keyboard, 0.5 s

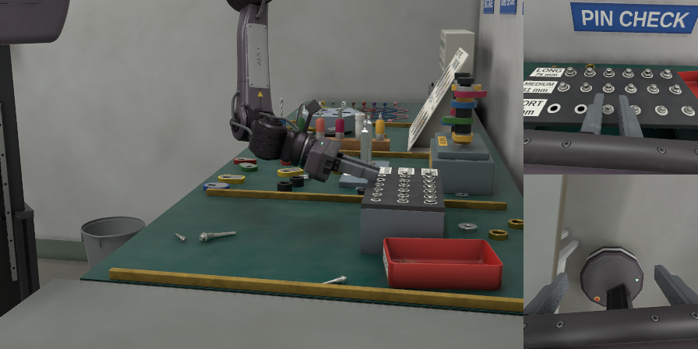R -489 307 808, 0 100 0, -99 0 -13, 110. L 205 293 1245, 94 28 -21, -24 6 -97, 18. Base. Camera 1311, 0 23 97, 100 1 0

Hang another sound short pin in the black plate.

L> a77 r2 s16 i14 e4 j14 z3
